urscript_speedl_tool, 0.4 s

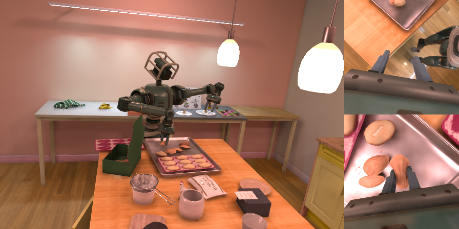R 1 677 1633, -9 98 -18, -91 0 42, 26. L 332 502 1970, -38 84 -40, -72 0 69, 58. Base. Camera 730, 2 28 96, 100 -8 0

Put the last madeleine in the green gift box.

speedl(in_tool([0.006, 0.001, -0.032, 0.01, 0.00, 0.00]), a=5) # right
rq_move(177) # right
speedl(in_tool([0.000, 0.000, 0.000, 0.00, 0.00, 0.00]), a=5) # left
rq_move(122) # left
set_base([0.000, 0.000, 0.000])
